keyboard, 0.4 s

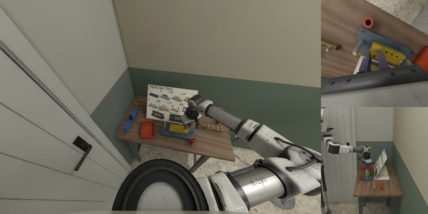R 173 610 367, 0 100 0, -91 0 -42, 20. Base. Head 0 49. Camera 712, 0 75 66, 100 0 0

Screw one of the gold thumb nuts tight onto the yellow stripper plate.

> f10 x20
